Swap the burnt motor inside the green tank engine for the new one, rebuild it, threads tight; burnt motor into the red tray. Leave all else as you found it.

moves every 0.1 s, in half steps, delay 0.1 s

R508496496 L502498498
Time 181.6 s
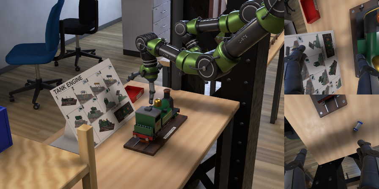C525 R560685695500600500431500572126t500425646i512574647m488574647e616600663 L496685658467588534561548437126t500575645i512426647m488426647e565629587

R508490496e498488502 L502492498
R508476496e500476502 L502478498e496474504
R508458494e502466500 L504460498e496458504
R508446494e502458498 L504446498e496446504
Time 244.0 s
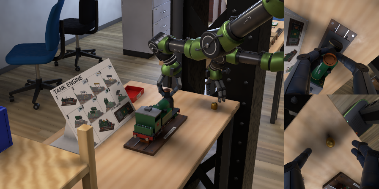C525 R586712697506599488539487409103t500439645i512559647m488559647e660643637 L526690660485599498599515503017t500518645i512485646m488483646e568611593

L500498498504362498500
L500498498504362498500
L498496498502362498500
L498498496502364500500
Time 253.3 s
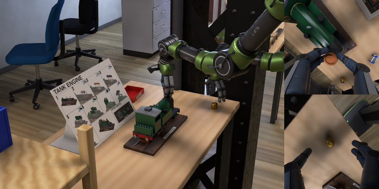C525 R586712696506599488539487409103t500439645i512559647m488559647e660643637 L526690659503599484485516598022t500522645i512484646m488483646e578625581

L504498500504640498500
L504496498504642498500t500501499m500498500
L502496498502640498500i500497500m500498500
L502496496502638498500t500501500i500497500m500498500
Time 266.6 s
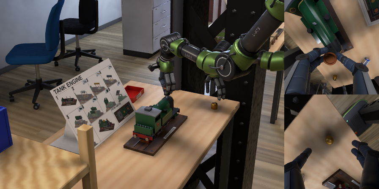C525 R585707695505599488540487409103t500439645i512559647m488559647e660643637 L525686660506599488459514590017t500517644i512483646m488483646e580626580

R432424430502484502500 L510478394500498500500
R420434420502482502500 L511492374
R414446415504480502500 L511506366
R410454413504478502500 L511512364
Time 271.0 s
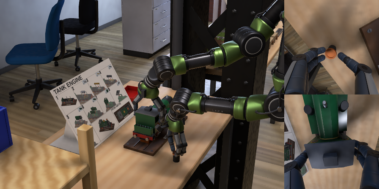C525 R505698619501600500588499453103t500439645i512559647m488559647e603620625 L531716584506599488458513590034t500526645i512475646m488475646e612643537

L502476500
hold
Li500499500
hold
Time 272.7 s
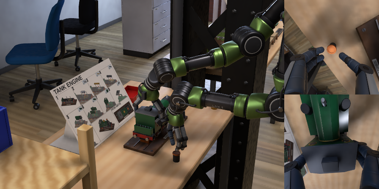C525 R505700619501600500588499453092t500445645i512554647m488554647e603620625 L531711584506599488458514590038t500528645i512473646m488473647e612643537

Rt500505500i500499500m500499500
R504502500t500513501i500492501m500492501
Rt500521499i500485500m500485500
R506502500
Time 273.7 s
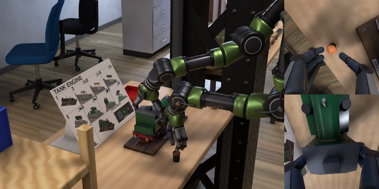C525 R505699620500600500588500453084t500449645i512550647m488550647e603620625 L531711584506599488458514590038t500528645i512473646m488473647e612643537

R506408500
R510404507500502500500
R530418532500508500500
R555438563500514500500
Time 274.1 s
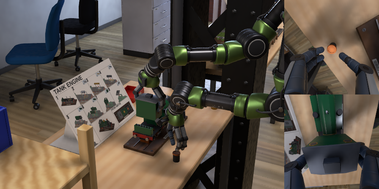C525 R506683620500600500588500452084t500449645i512551647m488551647e606623625 L531711584506599488458514590038t500528645i512473646m488473647e612643537

R577462588500518500500
R589476601500520500500
R595488603500520498500
R597494603500520498500
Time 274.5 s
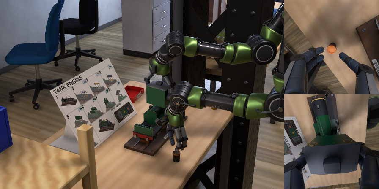C525 R518677634499600500582500443084t500449645i512551647m488551647e617631630 L531711584506599488458514590038t500528645i512473646m488473647e612643537

R595500603502520498500
R595502603502522500500
R593504603502522500500
R593508603500522500500
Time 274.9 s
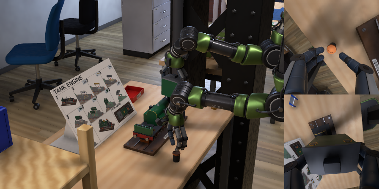C525 R534677652500600500574500433084t500449645i512551647m488551647e631637636 L531711584506599488458514590038t500528645i512473646m488473647e612643537

R593518601500520498500
R591530599500520498500
R585548593502518498500
R580566586502518500500
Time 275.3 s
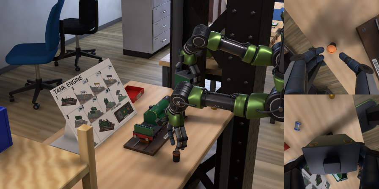C525 R550680670500600499565500424084t500449645i512551647m488551647e643640638 L531711585506599488458514590038t500528645i512473646m488473647e612643537

R568588574502514500500
R557602561500512500500
R542614542500508500500
R529618528502506500500
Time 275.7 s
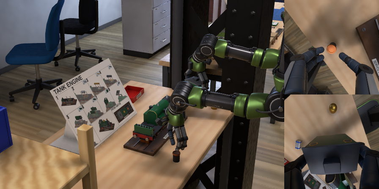C525 R561696683500600499559499419084t500449645i512551647m488551647e652642638 L531711585506599488458514590038t500528645i512473646m488473647e612643537

R515604513502504500500
R508584506
R504554502
R502534500
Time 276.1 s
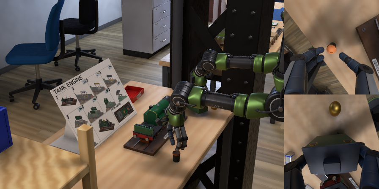C525 R564714686501600500557499418084t500449645i512551647m488551647e653642639 L531711585506599488458514590038t500528645i512473646m488473647e612643537

R502516498
hold
hold
hold
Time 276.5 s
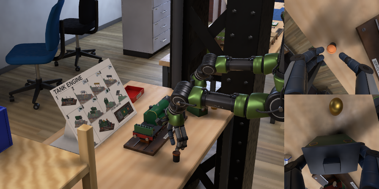C525 R564717686500600500557500418084t500450645i512551647m488551647e652642639 L531711585506599488458514590038t500528645i512473646m488473647e612643537

hold
Rt500511500i500491500m500491500 L502480500t500509500i500491500m500491500
R502500498t500499500i500499500m500499500 L502458500500504500500t500518500i500483500m500482500
R502498498t500498500i500501500m500501500 L500430504500512500500t500525500i500476500m500475500
Rt500497500i500503500m500502500 L500412508500524500500t500524500i500476500m500476500
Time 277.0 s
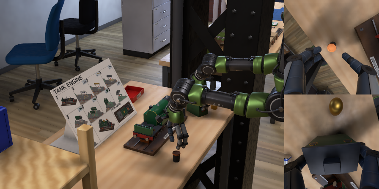C525 R564717686500600500557500418087t500448645i512552646m488552646e652642639 L531707585506599488460514590060t500539645i512462647m488462647e612643537

R502496498t500497500i500504500m500504500 L497400516500544500500
R502494498t500492500i500508500m500508500 L497400522502564500500
R502482498t500492500i500506500 L494414530502584500500
R502468500m500504500 L494430534502598498500
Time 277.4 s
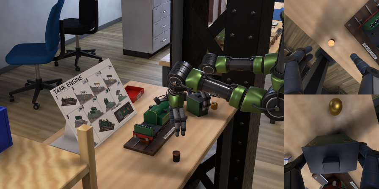C525 R564716686500600500557500418098t500442645i512558647m488558647e652642639 L531690588501599487486513598099t500559645i512443647m488443647e610643538

R502442500t500498501 L494448538502608498500
R502424500 L490460542502610498500
R500418500 L479474549506602504500
R502424498 L467482560509590511500
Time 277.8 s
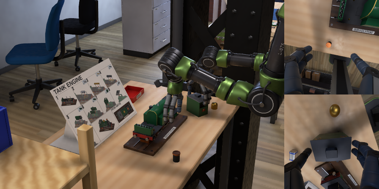C525 R564706686500600500557500418104t500438646i512559647m488560647e654642638 L529681594494599490548512587100t500559645i512442647m488443647e600642543

R502442498 L454490570513580519500
R502458498 L448492577515574525500
R502476500 L444494579514572531500
L442494579512574535500
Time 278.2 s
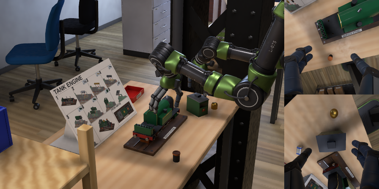C525 R564697686500600500557500418104t500438646i512559647m488560647e654642638 L520680607480598503582515555100t500559645i512442647m488443647e590639550

R502496500 L444494577506578538500
L446494573500582542500
L452496566494586542500
L461496558490588542500
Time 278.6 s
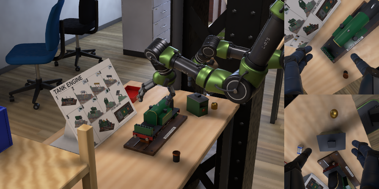C525 R564696686500600500557500418104t500438646i512559647m488560647e654642638 L510679621464591520593534513100t500559645i512442647m488443647e583636557

L469496548484588537500
L478496539480586535500
L484496529476584529500
L493496524473582527500
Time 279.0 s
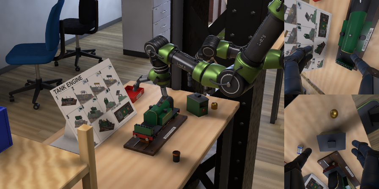C525 R564696686500600500557500418104t500438646i512559647m488560647e654642638 L504679630458585533577552462100t500559645i512442647m488443647e580634563

L499498518469582520500
L507500514465584518500
L514500507459586514500
L524498501455590510500
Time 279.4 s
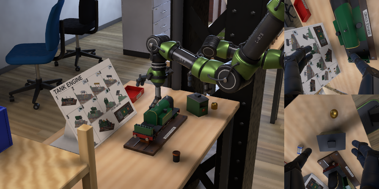C525 R564696686500600500557500418104t500438646i512559647m488560647e654642638 L504679633465587536540548422100t500559645i512442647m488443647e578632567

L532496494452594503500
L543496488448596497500
L555494483448596489500
L563494479449596483500
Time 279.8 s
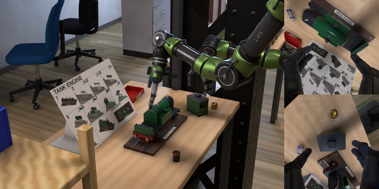C525 R564696686500600500557500418104t500438646i512559647m488560647e654642638 L509679632482595525487523403100t500559645i512442647m488443647e579631571

L561492483457596482500
L551494491465598484500
L528494507478602491500
L509498523488606497500
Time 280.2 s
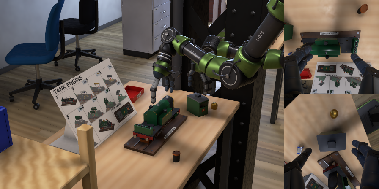C525 R564696686500600500557500418104t500438646i512559647m488560647e654642638 L519678630500600505436504424100t500559645i512442647m488443647e583631573

L496500534496610502500
L494506538498612502500
L492510538500612504500
L492516538502610504500
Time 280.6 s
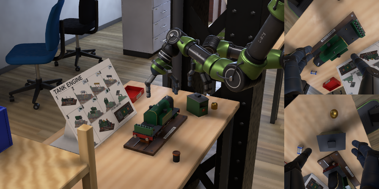C525 R564696686500600500557500418104t500438646i512559647m488560647e654642638 L519678636502600499402502480100t500559645i512442647m488443647e586633571

L492528534502602502500
L492538530504588502500
L495542520504560502500
L497540510504534502500
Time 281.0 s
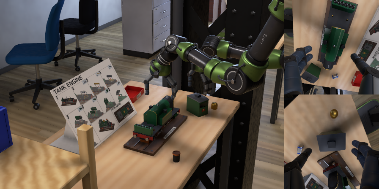C525 R564696686500600500557500418104t500438646i512559647m488560647e654642638 L517683642500600498408501538100t500559645i512442647m488443647e587634568

L502530502502514500500
L504520498
L504512498
L502506498
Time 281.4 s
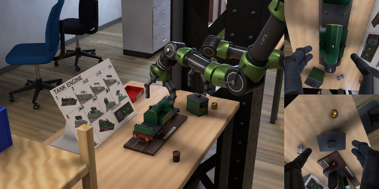C525 R564696686500600500557500418104t500438646i512559647m488560647e654642638 L517689642500600499412500547100t500559645i512442647m488443647e587635567

hold
L500500498
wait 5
R500498496 L502498496
hold
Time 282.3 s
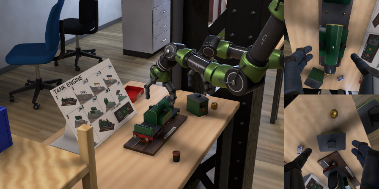C525 R564696686500600500557500418104t500438646i512559647m488560647e654642638 L517689642500600499412500547100t500559645i512442647m488443647e587635567

hold
hold
L500510498
L498526500502500500500
L498542500
